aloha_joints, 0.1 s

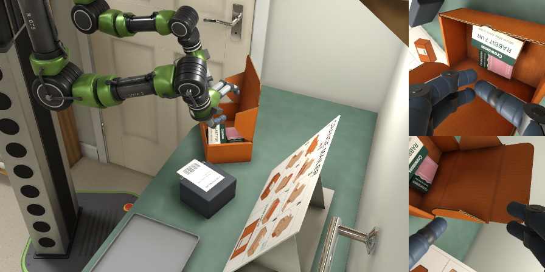R joints 12 -3 111 21 -98 -58, 527 -160 235, 55 70 -46, 31 34 89, 65, tips 0 -42 145, 12 40 147, -12 40 146. L joints -25 -4 108 -13 -91 -52, 486 13 163, 38 -53 -76, -2 82 -58, 0, tips 0 6 143, 12 -8 145, -12 -8 145. Torso joints 745. Base. Camera 437 -1145 908, 2 78 -62, 100 -1 2
[-0.433, -0.070, 1.879, -0.230, -1.596, -0.914, 0.00, 0.000, 0.006, 0.143, 0.012, -0.008, 0.145, -0.012, -0.008, 0.145, 0.205, -0.059, 1.945, 0.371, -1.710, -1.010, 0.51, 0.000, -0.042, 0.145, 0.012, 0.040, 0.147, -0.012, 0.040, 0.146, 0.745, 0.000, 0.000, 0.000]

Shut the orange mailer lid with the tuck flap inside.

[-0.337, -0.110, 1.913, -0.112, -1.554, -0.977, 0.01, 0.000, 0.012, 0.146, 0.012, -0.011, 0.147, -0.012, -0.011, 0.147, 0.088, -0.099, 2.045, 0.293, -1.701, -0.764, 0.52, 0.000, -0.042, 0.145, 0.012, 0.041, 0.146, -0.012, 0.041, 0.146, 0.745, 0.000, 0.000, 0.000]
